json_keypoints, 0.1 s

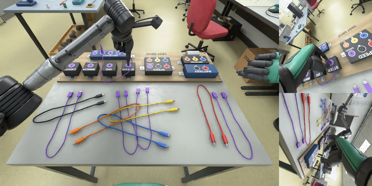R 476 -345 132, 80 21 -56, -26 97 0, 12, tips 15 27 124, 15 66 125, 7 43 74, -10 40 66, -21 39 60. L 614 48 88, -1 1 -100, -99 -10 1, 3, tips 15 -34 125, 16 -60 126, 6 -43 74, -10 -40 66, -22 -39 59. Base. Head 0 40. Camera 162 0 400, 64 0 -77, 0 -100 0
{"right": {"points": [379.6, -370.2, 199.6, 479.9, -360.5, 132.5, 471.6, -329.2, 132.4], "thumb": [14.9, 27.1, 124.1], "index": [15.5, 65.6, 125.1], "middle": [6.6, 43.3, 74.0], "ring": [-9.7, 40.4, 66.1], "little": [-21.0, 38.6, 59.7]}, "left": {"points": [615.1, 46.8, 208.2, 603.0, 47.1, 88.2, 625.7, 49.5, 88.1], "thumb": [14.7, -33.8, 124.7], "index": [15.7, -59.9, 125.9], "middle": [6.0, -43.4, 73.9], "ring": [-9.5, -40.2, 65.6], "little": [-21.7, -39.0, 59.5]}, "base": [0.0, 0.0, 0.000], "head": [0.000, 0.697]}

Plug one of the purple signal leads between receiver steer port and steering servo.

{"right": {"points": [379.5, -370.1, 199.5, 479.9, -360.5, 132.4, 471.6, -329.1, 132.3], "thumb": [15.0, 27.0, 124.1], "index": [15.4, 65.8, 125.0], "middle": [5.7, 43.4, 73.8], "ring": [-9.7, 39.9, 66.5], "little": [-20.7, 38.6, 59.7]}, "left": {"points": [615.8, 48.7, 208.7, 605.0, 49.1, 88.7, 625.1, 51.2, 88.6], "thumb": [14.7, -36.8, 123.7], "index": [15.7, -55.9, 124.9], "middle": [5.8, -43.8, 74.8], "ring": [-9.6, -40.1, 65.4], "little": [-21.5, -38.9, 59.9]}, "head": [0.003, 0.695]}
